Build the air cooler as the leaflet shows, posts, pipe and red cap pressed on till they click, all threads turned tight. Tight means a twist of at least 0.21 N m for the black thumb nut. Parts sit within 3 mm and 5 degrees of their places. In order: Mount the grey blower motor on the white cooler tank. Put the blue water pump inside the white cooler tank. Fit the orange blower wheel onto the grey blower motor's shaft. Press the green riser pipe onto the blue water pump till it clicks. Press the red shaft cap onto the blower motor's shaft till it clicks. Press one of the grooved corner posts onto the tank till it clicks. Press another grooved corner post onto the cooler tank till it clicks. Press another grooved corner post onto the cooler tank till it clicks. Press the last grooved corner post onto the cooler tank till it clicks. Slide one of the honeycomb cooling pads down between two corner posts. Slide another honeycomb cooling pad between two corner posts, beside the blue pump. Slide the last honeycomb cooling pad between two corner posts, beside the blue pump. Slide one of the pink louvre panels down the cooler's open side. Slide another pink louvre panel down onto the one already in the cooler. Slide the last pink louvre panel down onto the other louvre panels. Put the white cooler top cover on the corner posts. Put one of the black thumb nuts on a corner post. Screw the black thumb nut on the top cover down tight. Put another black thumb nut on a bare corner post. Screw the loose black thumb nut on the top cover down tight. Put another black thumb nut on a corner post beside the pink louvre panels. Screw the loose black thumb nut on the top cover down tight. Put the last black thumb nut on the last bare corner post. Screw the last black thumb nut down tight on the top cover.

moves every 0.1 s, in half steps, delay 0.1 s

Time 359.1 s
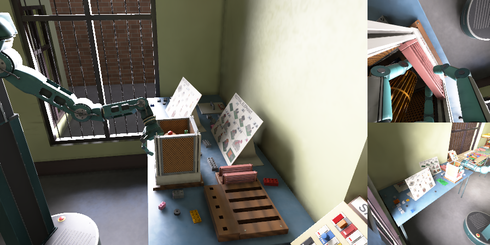C526 R466668507507600499439505579058t500454653i517510649m460523652e386611508

R500448500i506503502
R500432500
R502414499i501500502
R500400500
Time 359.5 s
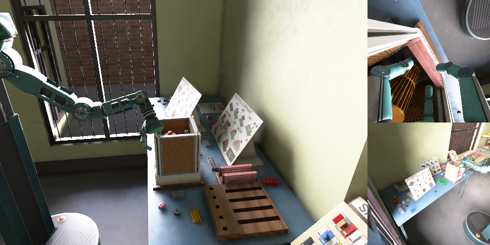C526 R466656507508600499439505579064t500454652i524514651m460523652e387610509

R500392500
R500392500
R500398500
R500412500
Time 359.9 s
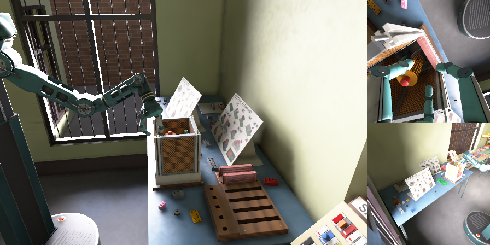C526 R466634507508600499439505579063t500454652i524514652m460523652e392603510

R500448500
R500480500
hold
hold
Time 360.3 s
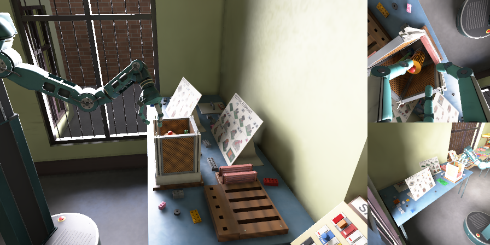C526 R466625507507600499439505579063t500454652i524514652m460523652e394600510

hold
R500492500e500492500
R500476500e500476500
R500458500e500460500
R500446500e503452501
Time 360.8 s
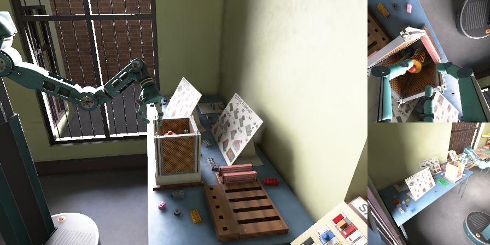C526 R466621507507600499439505579063t500454652i524514652m460523652e395596510

R500448500e503454501
R500456500e500458500
R500460500e500458500
R500458500e500458500
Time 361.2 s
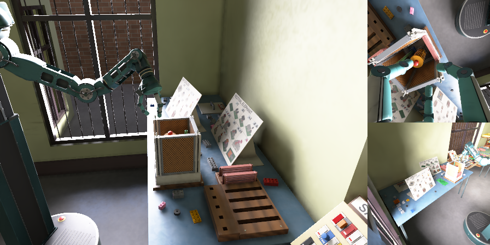C526 R466611507507600499439505579063t500454652i524514652m460523652e395586510

R500462500e497462499
R500476500e494470499
hold
hold
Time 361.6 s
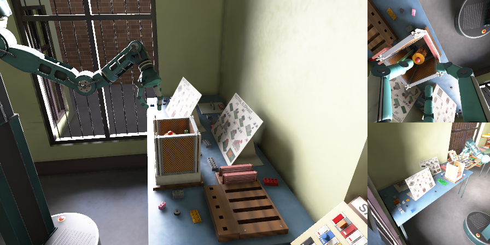C526 R466605507507600499439505579063t500454652i524514652m460523652e394580510

hold
hold
hold
R499498498 B502500501
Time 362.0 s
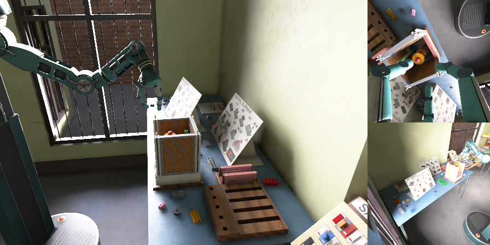C526 R466605507507600499439505579063t500454652i524514652m460523652e394580510

B507500503
B515500508
R504502499 B524500513
B532501518
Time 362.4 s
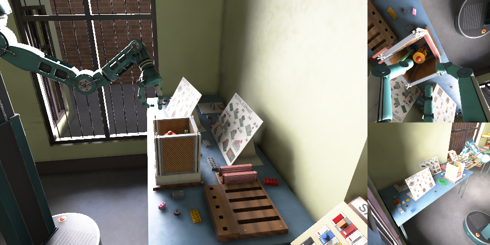C526 R469604509508600499438506578063t500454652i524514652m460523652e400580511

B540501521
B548501524
B554501527
R503502501 B560502532
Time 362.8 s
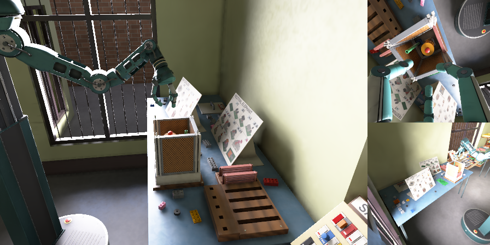C526 R486604516508600500433505574063t500454652i524514652m460523652e417580514

B565502535
R502502503 B569502536
B571502537
B573503539
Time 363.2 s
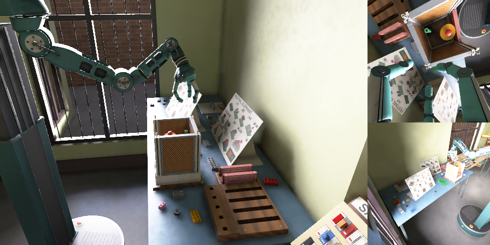C526 R510605529507600500426505567063t500454652i524514652m460523652e443580520

B574503539
B574503539
B573503537
B570503536
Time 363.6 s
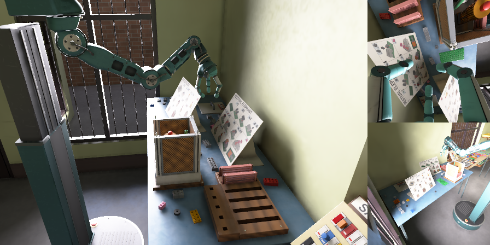C526 R536605547507600501419505558063t500454652i524514652m460523652e470580531

B567502534
B563502532
B558502530
B552502528
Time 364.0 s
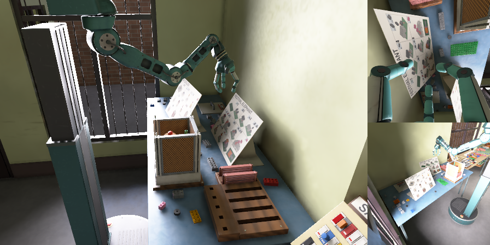C526 R557605565507600502413505549063t500454652i524514652m460523652e492580542

B545501523
B538501519
R498496497 B530501515
B521501511
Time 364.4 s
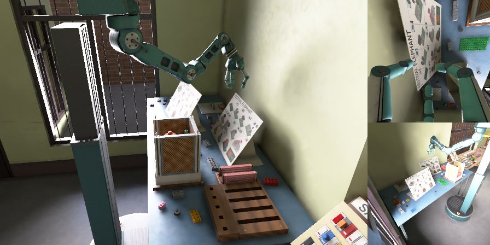C526 R570605579507600502410505543063t500454652i524514652m460523652e505580550

B513500505
hold
hold
hold
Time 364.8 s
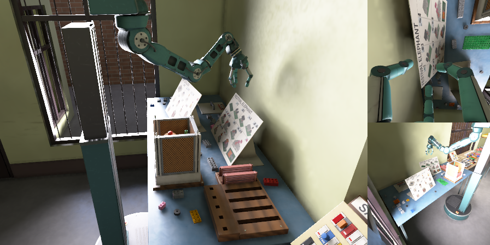C526 R574605581507600502410505542063t500454652i524514652m460523652e509580551

hold
hold
hold
hold
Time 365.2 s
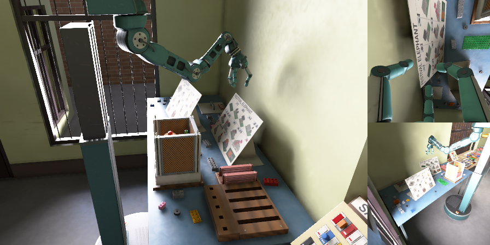C526 R573605581507600503410505542063t500454652i524514652m460523652e508580551

hold
hold
R508508468500508500500i516509500
R519520435500518500500
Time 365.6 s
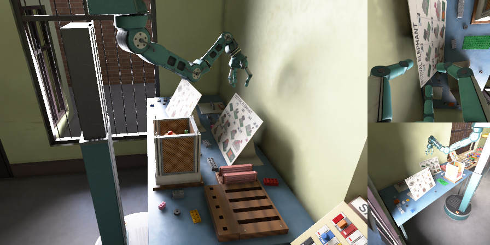C526 R573605581507600503410505542064t500454652i524514652m460523652e508581551

R525530407499524503500i514508500
R525530395499528503500
R520532389499530503500
R514532390499530503500
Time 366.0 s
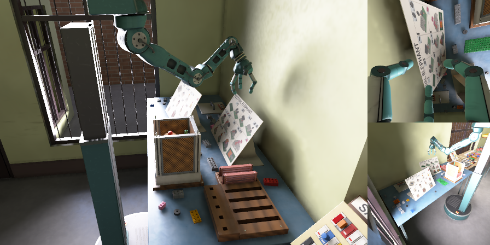C526 R578610562506600501419504558076t500454652i540523653m460523652e511586540

R510532391499530503500
R505532391499530503500
R501534389499530503500
R497534390498530501500
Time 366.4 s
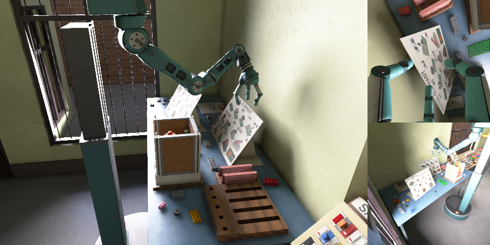C526 R580617539504600500433503574076t500454652i540523653m460523652e511592529

R490534390498530501500
R485534393499532503500
R480534393501532502500
R476538394501532502500
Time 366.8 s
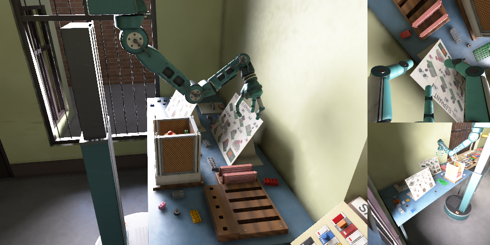C526 R577624516503600500451502587076t500454652i540523653m460523652e509597518

R471544397499530503500
R470552403499530503500
R470564414499528503500
R471578426499524503500
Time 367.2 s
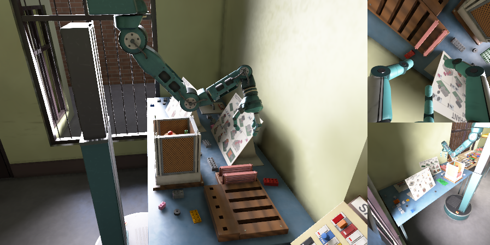C526 R571634495501600500471500596076t500454652i540523653m460523652e504603508

R472592442499520503500
R479602457500516500500
R487606473500510500500
R492604484500506500500
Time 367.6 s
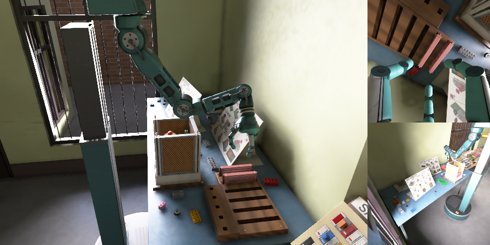C526 R566654484500600500485500599076t500454652i540523653m460523652e498607504

R496588493
R496570498
R500538500
hold
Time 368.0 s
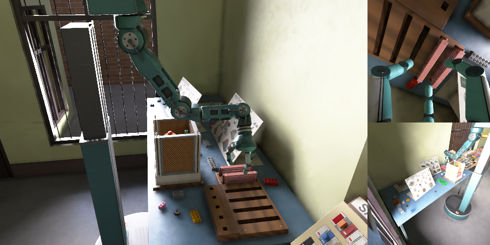C526 R565671483499600500486499599076t500454652i540523653m460523652e497607503

hold
hold
hold
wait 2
R498524504
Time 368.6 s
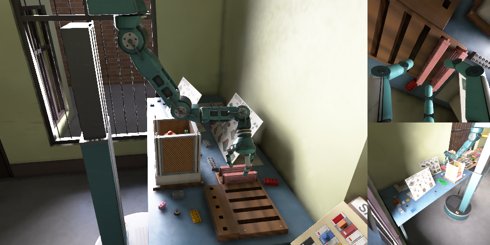C526 R565671483500600500486500599076t500454652i540523653m460523652e497607504

R497546507
R497550507
R502540503
R502530499
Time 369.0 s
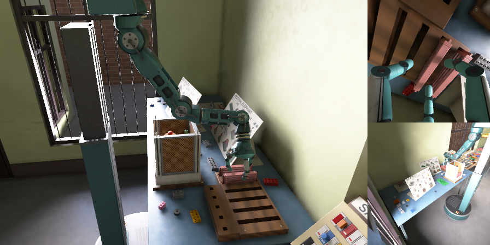C526 R565679484500600500486500599076t500454652i540523653m460523652e499606504

R501522494
hold
hold
hold
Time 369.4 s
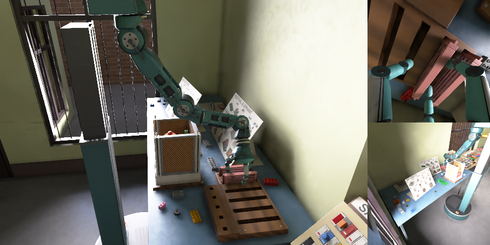C526 R565683483500600500486500599076t500454652i540523653m460523652e500606504

hold
Rt500511500
Rt500505503
Rt500507502
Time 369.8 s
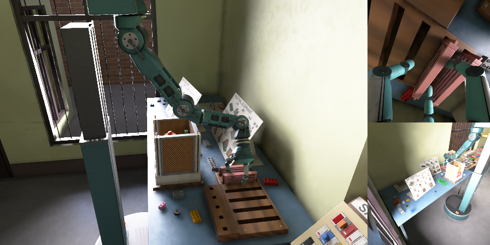C526 R565683483500600500486500599072t500461653i540523653m460523652e500606504

Rt500507502
Rt500509501
Rt500509500
Rt500511499
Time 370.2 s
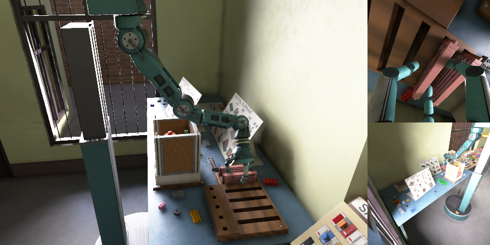C526 R565683483500600500486500599066t500469655i540523653m460523652e500606504

Rt500511498
Rt500511498
Rt500511498
Rt500511498
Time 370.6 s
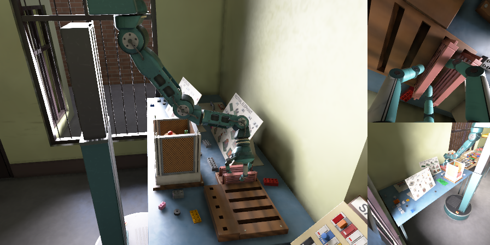C526 R565683483500600500486500599057t500483653i540523653m460523652e500606504

Rt500511497
Rt500511496
Rt500512495
Rt500511496
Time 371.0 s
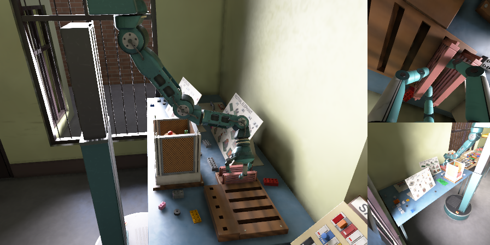C526 R565683483500600500486500599051t500493651i541524653m459523652e500606504

R500500500t500511496i499499500
Rt500512495
Rt500514492m502499500
Rt500516490i497499500
Rm503499500
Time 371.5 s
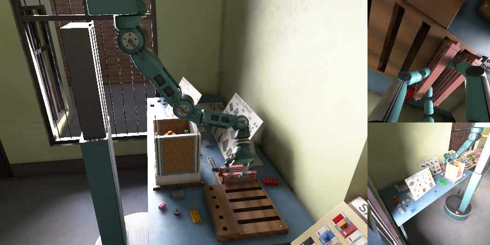C526 R565683483500600500486500599051t500495652i541524653m459524652e500606504

hold
hold
hold
R500496500
R500484500e498482501
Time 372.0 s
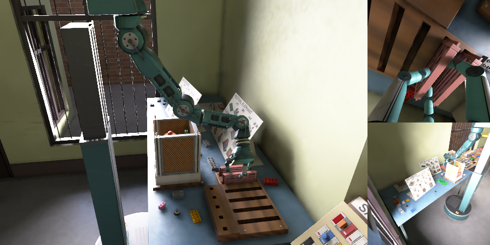C526 R565683483500600500486500599051t500495651i541524653m459524652e500606504

R500466500e500464500
R500454500e500454500
R500456500e500456500
R500468500e500464500
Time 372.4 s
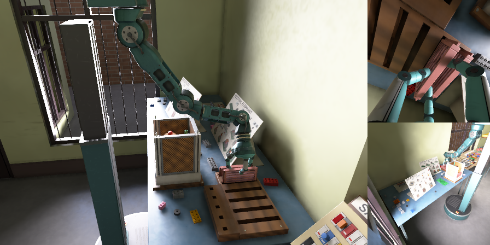C526 R565675483500600500486500599051t500495651i541524653m459524652e500598504

hold
hold
R500500500
hold
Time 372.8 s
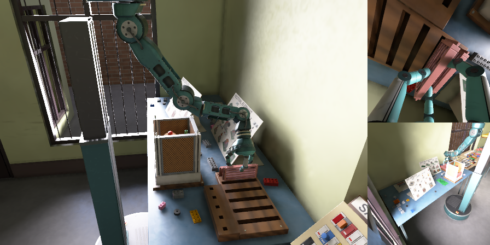C526 R565673483500600500486500599051t500495651i541524653m459524652e500596504

hold
R503470498500492500500
R508438497499484498500
R511412495499478498500
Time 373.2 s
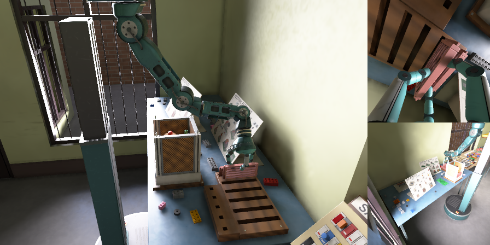C526 R566667483500600500481500598051t500495651i541524653m459524652e498597504

R511404495500474500500
R514398493500472500500
R514398496500472500500
R514398496498472501500
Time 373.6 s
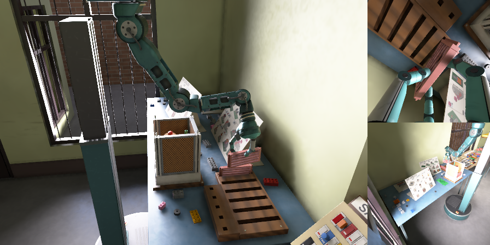C526 R569647482501600500463501593051t500495651i541524653m459524652e496598503

R512396497501472502500
R512396497501472502500
R512398500500472500500
R512398500500474500500
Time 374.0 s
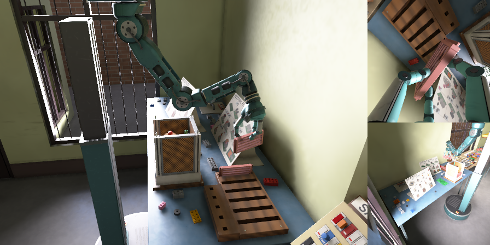C526 R571625481501600500445501583051t500495651i541524653m459524652e501595501

R510398501500474500500
R510402501500474500500
R508408502500474500500
R506422501501478502500
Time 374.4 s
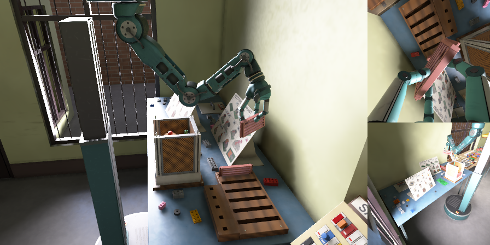C526 R573605481501600500430501571051t500495651i541524653m459524652e509588500

R504440499501484502500
R503466501
R501488502500498500500
hold
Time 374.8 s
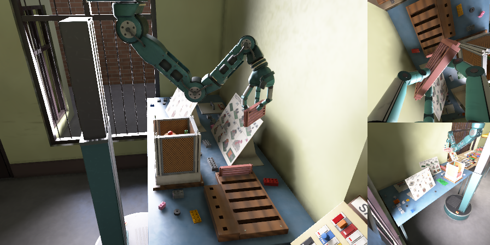C526 R574597481500600500425500566051t500495651i541524653m459524652e512585499

hold
hold
B497500505
B493500513
B487500525
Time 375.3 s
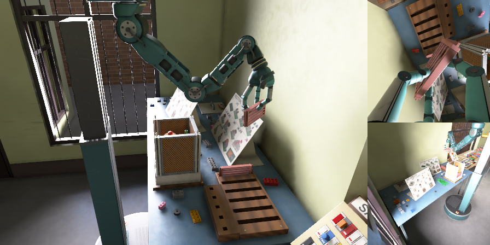C526 R574597482500600500424500566051t500495651i541524653m459524652e511585500

B482499535
B477499544
B473499552
R497498502 B469498559
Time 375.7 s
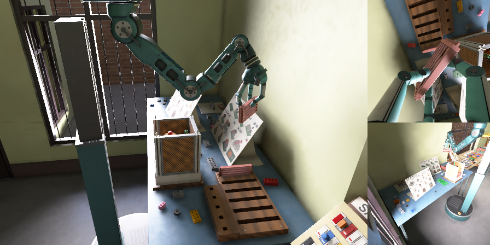C526 R567597495500600500418500557051t500495651i541524653m459524652e502585507

B465498567
B461498572
B459497576
B457497582
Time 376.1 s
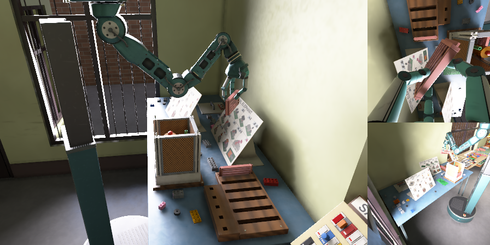C526 R552597517500600500408500540051t500495651i541524653m459524652e485585516

R497498499 B457496584
B456496584
R502500499500498500500 B456496584
R502500499 B456497581
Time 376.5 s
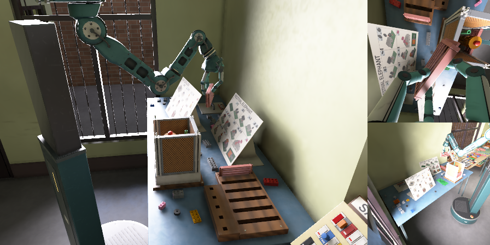C526 R526597540500600500401500516051t500495651i541524653m459524652e463585522

B458497579
B460497576
B463497572
R503500501 B466497564
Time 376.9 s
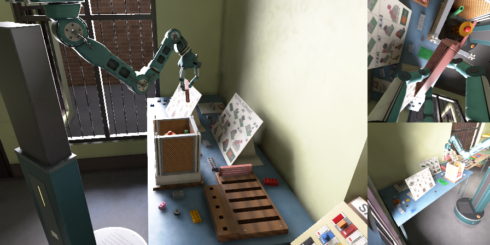C526 R499597554501600500400501493051t500495651i541524653m459524652e441585522

B470498556
B474498547
R504500499 B479498539
B484499531
